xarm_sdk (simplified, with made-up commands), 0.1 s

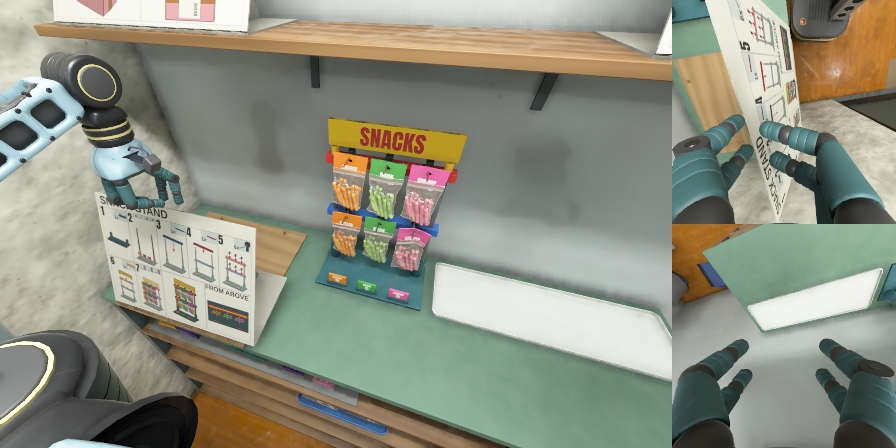R 475 -356 400, 53 -6 -85, 13 99 1, 73, tips 18 -44 131, 19 45 131, -19 44 131, -19 -45 131. L 321 545 341, -5 -1 -100, -100 -1 5, 18, tips 19 -15 116, 19 -49 131, -19 -43 131, -19 -7 118. Base. Head 28 42. Camera 126 40 670, 66 35 -67, 47 -88 0
right.set_servo_cartesian([475.2, -356.0, 399.6, 179.5, 32.1, 172.5])
right.set_gripper_position(554)
right.move_thumb(18.4, -44.4, 131.5)
right.move_index(18.6, 44.6, 130.8)
right.move_middle(-18.6, 44.0, 130.9)
right.move_ring(-18.6, -44.5, 130.8)
left.set_servo_cartesian([321.1, 544.9, 341.4, 177.1, -0.4, -89.7])
left.set_gripper_position(138)
left.move_thumb(18.6, -14.5, 115.8)
left.move_index(18.6, -48.8, 131.3)
left.move_middle(-18.6, -42.5, 131.0)
left.move_ring(-18.6, -7.3, 118.2)
base.move(0.0, 0.0, 0.0)
head.move(27.9, 41.9)

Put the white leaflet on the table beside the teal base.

right.set_servo_cartesian([475.0, -355.8, 399.7, 179.5, 32.0, 172.5])
right.set_gripper_position(553)
right.move_thumb(18.4, -44.5, 131.5)
right.move_index(18.6, 44.0, 131.6)
right.move_middle(-18.6, 44.4, 131.7)
right.move_ring(-18.6, -44.0, 131.7)
left.set_servo_cartesian([340.7, 567.5, 326.6, 180.2, 0.1, -88.7])
left.set_gripper_position(137)
left.move_thumb(18.6, -14.3, 116.5)
left.move_index(18.6, -48.4, 131.7)
left.move_middle(-18.6, -42.9, 131.7)
